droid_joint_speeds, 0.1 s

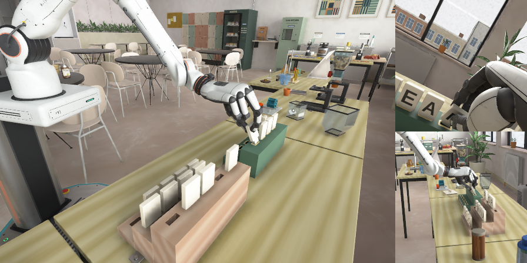R joints -10 44 100 56 -46 -5, 850 43 148, 54 -8 -83, 76 -38 53, 6, tips 21 48 176, 34 76 177, 8 76 177, -15 61 79, -31 60 72. Torso joints 533. Base. Camera 838 -606 418, -22 88 -43, 97 26 2

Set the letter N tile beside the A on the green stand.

[0.05, -0.07, -0.01, -0.07, 0.32, -0.24, 1.00, 0.000, 0.000, 0.000, 0.000, 0.000, 0.000, 0.000, 0.000, 0.000, 0.000, 0.000, 0.000, 0.000, 0.000, 0.000, 0.000, 0.000, 0.000, 0.00]
